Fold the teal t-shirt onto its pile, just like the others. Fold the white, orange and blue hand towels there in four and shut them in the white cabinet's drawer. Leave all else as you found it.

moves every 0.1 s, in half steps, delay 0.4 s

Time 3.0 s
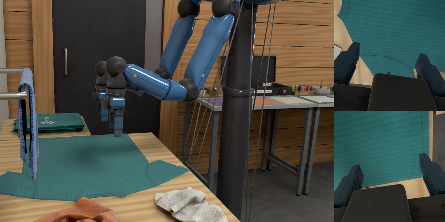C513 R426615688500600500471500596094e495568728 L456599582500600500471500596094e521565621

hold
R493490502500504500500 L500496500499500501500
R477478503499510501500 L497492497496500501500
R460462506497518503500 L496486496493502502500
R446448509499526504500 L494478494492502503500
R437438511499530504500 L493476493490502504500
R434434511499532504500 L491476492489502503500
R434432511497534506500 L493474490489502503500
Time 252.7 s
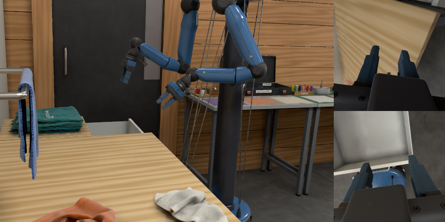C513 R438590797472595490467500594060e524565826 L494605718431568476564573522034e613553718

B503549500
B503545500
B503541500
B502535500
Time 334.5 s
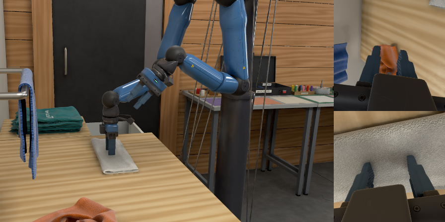C513 R442642645500600500468500595056e494554699 L470572580436573477569568524029e572558631

hold
R500502500
R500504500
R500504500
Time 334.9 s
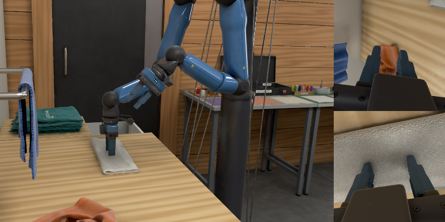C513 R442642645500600500468500595056e494554698 L470572580436573477569568524029e572558631

R500504500
hold
R500504500
hold
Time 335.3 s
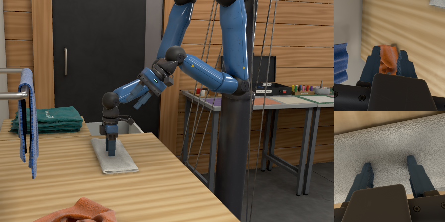C513 R442643645500600500468500595056e494554698 L470572580436573477569568524029e572558631

R500504500
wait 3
R500506500
R500506500500500500490
R500506500499500499490
R500506500499500499490
R501506501500500500490
R501506501500500500494
hold
hold
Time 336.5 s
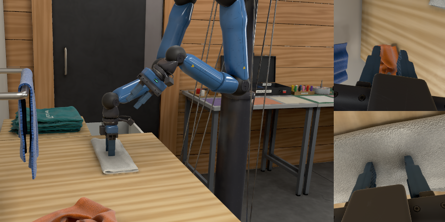C513 R442643645500600499468501595047e493554698 L470572580436573477569568524029e572558632

hold
R501506501500502500492
hold
R501508501
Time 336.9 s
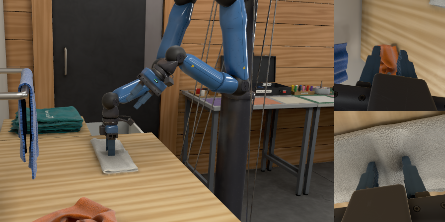C513 R442643645500600499468501595041e494554698 L470572580436573477569568524029e572558631

hold
hold
hold
R503506503501500499493
hold
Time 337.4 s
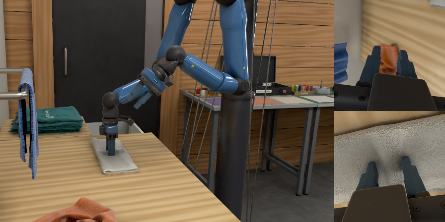C513 R442643644500600499469501595034e494554698 L470572580436573477569568524029e572558631

R500508503
hold
R501508501500500500492
hold
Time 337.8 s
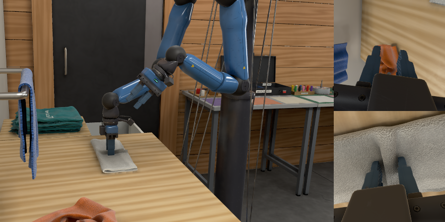C513 R442643645500600499469501595028e494554698 L470572580436573477569568524029e572558632

hold
hold
R503508503500500500490
R503508503500500500490
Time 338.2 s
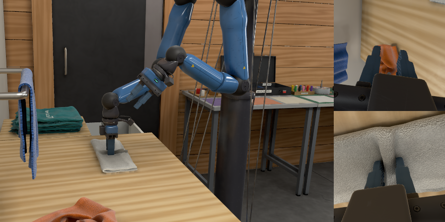C513 R442643644500600500469500595021e493554698 L470572580436573477569568524029e572558632

R501508501
hold
R501506501500500500492
R501508501500500500492
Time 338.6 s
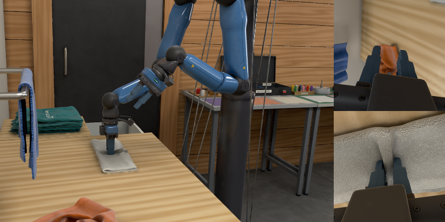C513 R442643645500600499469501595015e494554698 L470572580436573477569568524029e572558632

R501508501500500500493
R501508501501500499493
R503508500501500499494
hold
hold
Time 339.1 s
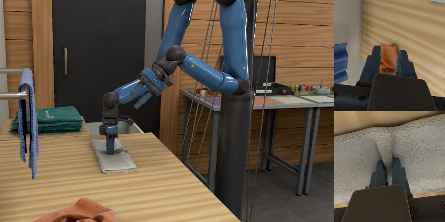C513 R442643645500600499469500595013e494554698 L470572580436573477569568524029e572558632

hold
hold
hold
R500492500
R501480501
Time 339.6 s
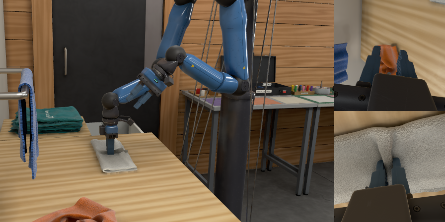C513 R442643645500600500469500595012e493554698 L470572580436573477569568524029e572558632

R501466501500498500494
R500452503500498500495
R499440501500500500495
R499434501
R494430503500500500500
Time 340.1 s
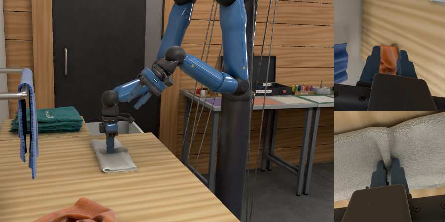C513 R442639645500600500468500595011e495555699 L470572580436573477569568524029e572558631

R493430507
R490432510
R487434510
R486434512500498500500
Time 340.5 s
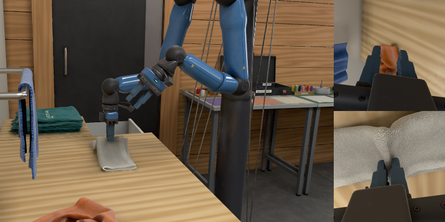C513 R442626645500600500468500595010e497556701 L470572580436573477569568524029e572558631

R483434514
R480436517
R479442519501498499500
R474452527
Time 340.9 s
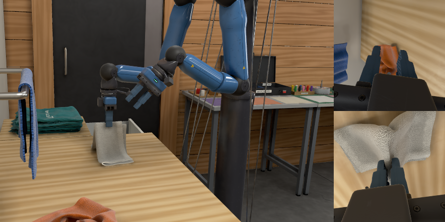C513 R439611647500600499468501595010e497556703 L470572580436573477569568524029e572558631

R467462534
R460474542
R455484546
R453488549
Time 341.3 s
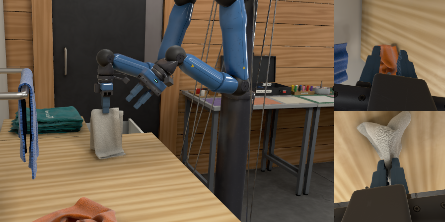C513 R435597651501600499467501594010e494555702 L470572580436573477569568524029e572558632

R453488549
R457490545
R462490539
R471492530
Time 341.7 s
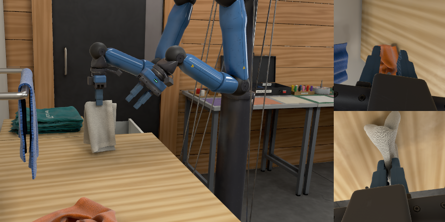C513 R424592662501600499467501594010e489554704 L470572580436573477569568524029e572558632

R479494522
R489496511
hold
hold
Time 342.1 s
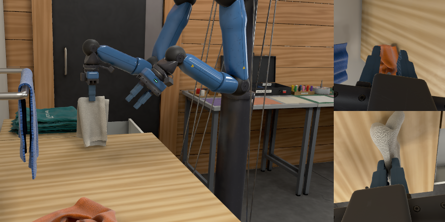C513 R416590671501600499467501594010e484553706 L470572580436573477569568524029e572558632

hold
hold
hold
hold
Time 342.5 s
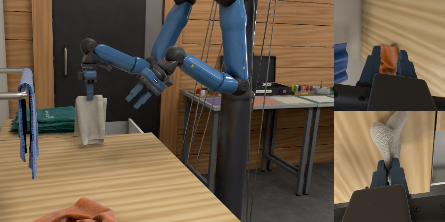C513 R414589672501600500467500594010e483552706 L470572580436573477569568524029e572558631

hold
hold
hold
hold
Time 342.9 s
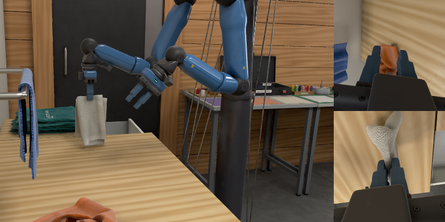C513 R414589672501600500467501594010e483552706 L470572580436573477569568524029e572558631

hold
B500499500
B498496500
B494489500
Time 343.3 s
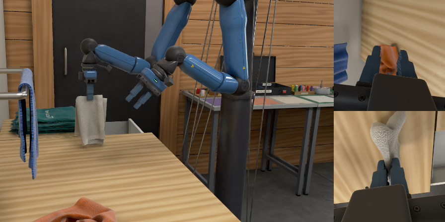C513 R414589672501600500467500594010e483552706 L470572580436573477569568524029e572558631

B489482500
B486476500
R503498511499500501500 B483471499
B481466499
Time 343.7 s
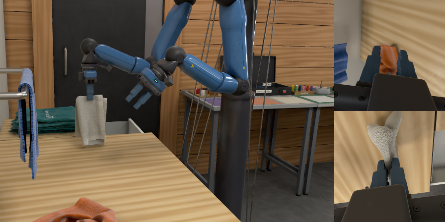C513 R414589674501600500467500594010e483552708 L470573582436573478569568525029e572558634

B479462499
R500498500 B478460500
B476459500
B476458500
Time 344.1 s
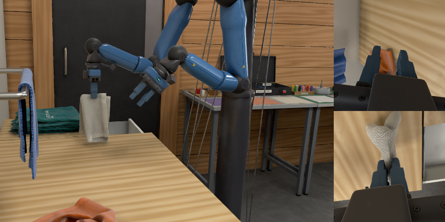C513 R417589689500600500467500594010e486552723 L473572597436573478569568524029e574558648

B476458499
B477459499
R500500500 B478461499
B480465500
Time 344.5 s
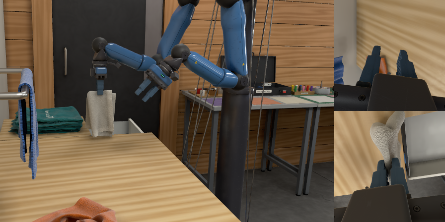C513 R421589710500600500467500594010e490552744 L476572618436573478569568524029e578558669

B483470500
B486475500
B489480500
B492486500
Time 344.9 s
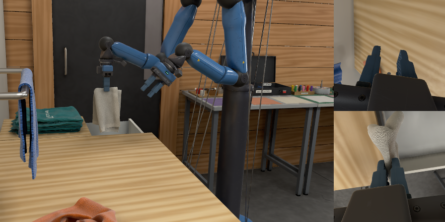C513 R425589731500600499467501594010e494552764 L480572639436573478569568524029e582558689

B496493499
hold
hold
hold
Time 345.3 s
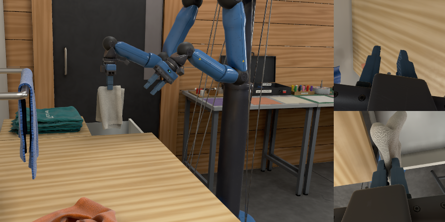C513 R427589741500600499467501594010e496552774 L482572649436573478569568524029e584558699

hold
hold
hold
hold
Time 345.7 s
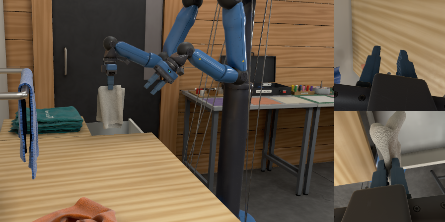C513 R426589741500600500467500594010e496552775 L481572649436573478569568524029e584558700

hold
hold
hold
hold
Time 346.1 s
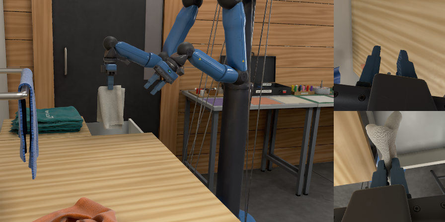C513 R427589742500600500467500594010e496552775 L481572649436573478569568524029e583558700

hold
hold
hold
hold
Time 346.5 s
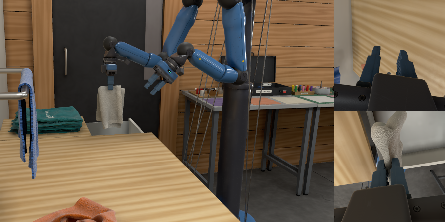C513 R426589741500600500467500594010e496552775 L481572649436573478569568524029e583558700

hold
hold
hold
hold
